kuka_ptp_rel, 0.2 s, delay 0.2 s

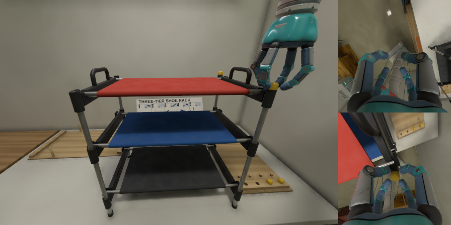R joints 72 100 -65 130 -75 84 46, 320 -382 444, 0 0 -100, -100 -2 0, 31, tips 0 -22 121, 22 0 122, 0 23 121, -21 0 121. L joints 93 73 -68 129 -71 102 76, 331 269 504, 0 19 -98, 100 0 0, 40, tips 0 27 123, 27 0 123, 0 -27 123, -26 0 123. Torso joints 666. Base. Head -26 23. Camera 159 -40 497, 83 -40 -39, -43 -90 0

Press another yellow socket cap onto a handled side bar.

R: PTP_REL {A1 0.70, A2 0.12, A3 0.58, A4 -0.31, A5 0.94, A6 0.95, A7 -0.14}
R: GRIP(33.4)
R: SET_thumb({thumb_x 0.0, thumb_y 4.6, thumb_z 0.1})
R: SET_index({index_x -4.4, index_y 0.0, index_z 0.6})
R: SET_middle({middle_x 0.0, middle_y -5.0, middle_z 0.8})
R: SET_ring({ring_x 3.9, ring_y 0.0, ring_z 0.3})
L: GRIP(40.5)
